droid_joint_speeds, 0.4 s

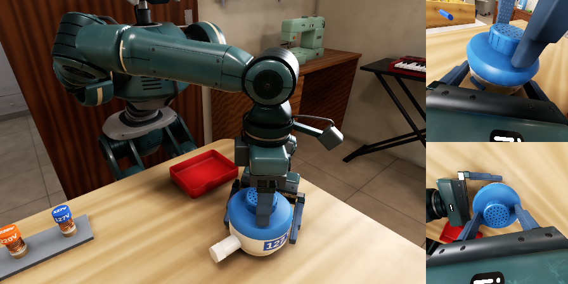R joints 113 13 -125 50 -53 84 165, 607 -153 98, -1 1 -100, 68 -73 -1, 75. L joints 60 8 -65 69 -100 27 -27, 606 -147 25, 42 -85 -31, -90 -44 0, 110. Torso joints 244. Base. Camera 793 -423 401, -64 57 -51, 68 73 -3

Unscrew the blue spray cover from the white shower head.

[0.00, 0.00, -0.01, 0.00, 0.01, 0.00, 0.00, 0.32, 0.00, 0.00, 0.00, 0.00, 0.00, 0.00, 0.00, 0.13, 0.000, 0.000, 0.000, 0.000]
